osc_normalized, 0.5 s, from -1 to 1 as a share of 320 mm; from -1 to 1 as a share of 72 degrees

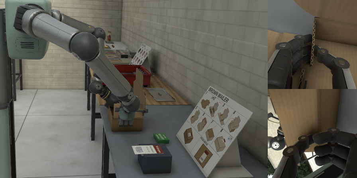R 497 -149 902, 1 86 -51, 0 -51 -86, 0, tips 0 1 145, 23 11 108, 0 11 109, -23 11 108. L 555 114 835, 78 7 -62, 9 -100 0, 0, tips 0 7 144, 23 -8 148, 0 -8 146, -23 -8 145. Base. Camera 253 -1653 1415, 18 95 -24, 98 -17 5

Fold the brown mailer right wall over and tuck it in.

[0.002, 0.148, -0.017, -0.011, -0.001, 0.000, 1.00, 0.000, 0.000, 0.000, 0.000, 0.000, 0.000, 0.000, 0.000, 0.000, 0.000, 0.000, 0.000, 0.000, 0.000, 0.000, 0.000, 0.000, 0.000, 1.00, 0.000, 0.000, 0.000, 0.000, 0.000, 0.000, 0.000, 0.000, 0.000, 0.000, 0.000, 0.000, 0.000, 0.000, 0.000]
